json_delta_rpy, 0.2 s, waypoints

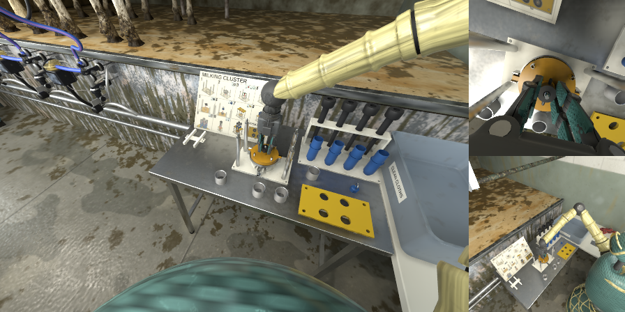R 692 -69 118, 0 0 -100, -26 -97 0, 27. Camera 131 7 623, 70 7 -71, 10 -100 0

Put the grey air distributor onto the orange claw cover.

{"arm": {"position": {"x": -0.3, "y": 0.5, "z": 0.8}, "rotation": {"roll": 0.1, "pitch": -0.2, "yaw": 0.2}, "grip": 0.37}}
